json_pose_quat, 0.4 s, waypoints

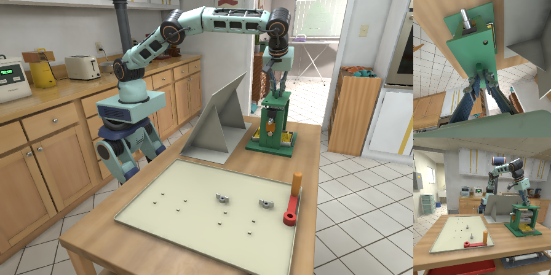R 693 83 229, 0 49 -87, -100 0 0, 13. Base. Camera 824 -870 487, -38 81 -44, 91 41 -3
{"arm": {"position": [0.693, 0.083, 0.229], "rotation": [0.178, -0.683, 0.686, 0.178], "gripper": 0.013}, "base": [0.000, 0.000, 0.000]}

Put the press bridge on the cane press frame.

{"arm": {"position": [0.692, 0.082, 0.220], "rotation": [0.179, -0.683, 0.686, 0.178], "gripper": 0.007}}
